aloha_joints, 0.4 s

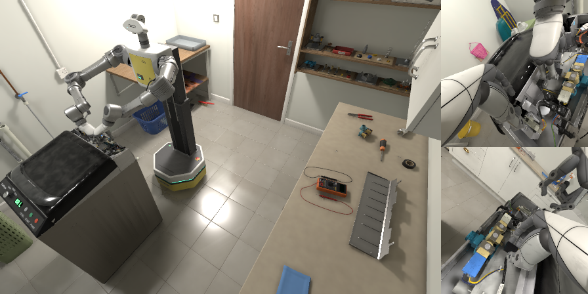R joints 64 40 -70 98 87 -52 -28, 626 -17 958, 5 -2 -100, -1 100 -2, 16, tips 16 36 133, 25 69 135, 6 68 135, -11 47 60. L joints 88 61 -107 118 41 -37 73, 637 130 1035, 0 -1 -100, -85 52 0, 16, tips 16 -28 123, 18 -73 124, 7 -47 80, -11 -43 71. Torso joints 821. Base. Camera 1074 1279 1928, -59 -41 -70, -54 84 -3
[1.531, 1.059, -1.862, 2.060, 0.723, -0.645, 1.275, 0.15, 0.016, -0.028, 0.123, 0.018, -0.073, 0.124, 0.007, -0.047, 0.080, -0.011, -0.043, 0.071, 1.122, 0.693, -1.216, 1.706, 1.512, -0.914, -0.483, 0.16, 0.016, 0.036, 0.133, 0.025, 0.069, 0.135, 0.006, 0.068, 0.135, -0.011, 0.047, 0.060, 0.821, 0.000, 0.000, 0.000]

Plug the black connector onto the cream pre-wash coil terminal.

[1.531, 1.059, -1.862, 2.060, 0.723, -0.644, 1.275, 0.15, 0.016, -0.028, 0.123, 0.017, -0.073, 0.124, 0.007, -0.047, 0.079, -0.011, -0.043, 0.071, 1.112, 0.690, -1.198, 1.686, 1.550, -0.912, -0.468, 0.01, 0.017, 0.060, 0.124, 0.024, 0.059, 0.131, 0.006, 0.052, 0.128, -0.011, 0.047, 0.060, 0.821, 0.000, 0.000, 0.000]
